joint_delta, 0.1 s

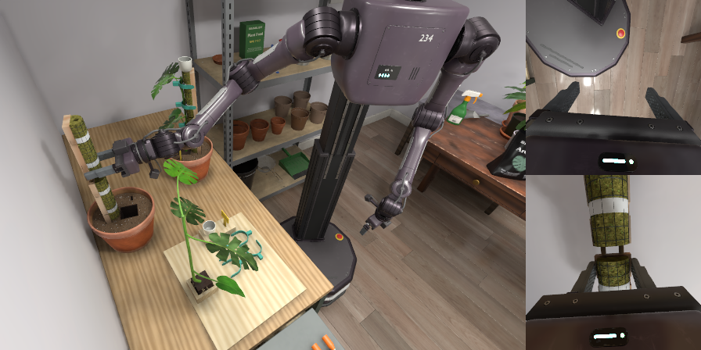R joints -38 38 36 80 28 -24 56, 250 -850 1115, 29 -94 -17, 96 29 -1, 56. L joints -16 10 -28 60 -8 -57 63, 141 168 666, -27 9 -96, -44 88 20, 110. Torso joints 939. Base. Camera 870 -473 1665, -72 12 -68, 9 99 8

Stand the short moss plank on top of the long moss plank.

R516499484480508514499490 B500500500
